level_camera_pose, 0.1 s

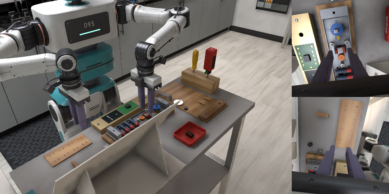R -256 588 713, 0 100 0, -71 0 71, 30. L -10 622 853, 0 100 -1, 71 -1 -71, 39. Base. Camera 696, -1 55 83, 100 2 0
R436647428500600500429500571030 L497656463500600499571499429039 B500500500

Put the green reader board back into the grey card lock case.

R437647430500600500429500571030 L503648468500600500571500429039
